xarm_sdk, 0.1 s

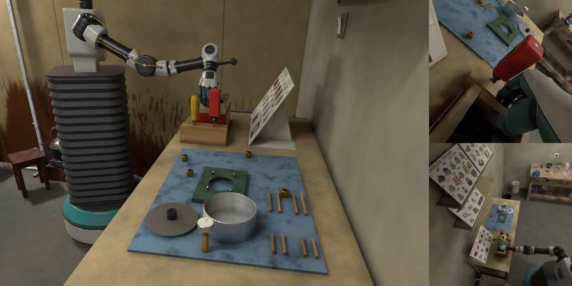R 552 -529 140, 0 2 -100, -25 -97 -2, 12, tips 15 33 125, 22 61 125, 4 59 125, -13 58 122, -27 57 109. Base. Camera 289 -1762 505, 20 89 -40, 98 -21 3
arm.set_servo_cartesian([552.0, -529.1, 139.5, -179.1, 0.2, -14.3])
arm.set_gripper_position(108)
arm.move_thumb(15.4, 33.0, 124.8)
arm.move_index(21.5, 61.2, 125.1)
arm.move_middle(4.1, 59.2, 125.3)
arm.move_ring(-12.7, 57.6, 121.8)
arm.move_little(-27.4, 57.2, 109.4)
base.move(0.0, 0.0, 0.0)

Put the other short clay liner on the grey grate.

arm.set_servo_cartesian([551.9, -529.1, 139.7, -179.1, 0.3, -14.3])
arm.set_gripper_position(160)
arm.move_thumb(15.4, 29.5, 124.8)
arm.move_index(21.5, 65.2, 125.1)
arm.move_middle(4.1, 64.3, 125.3)
arm.move_ring(-12.7, 62.1, 121.8)
arm.move_little(-27.4, 62.3, 109.4)
base.move(0.1, 0.0, 0.0)
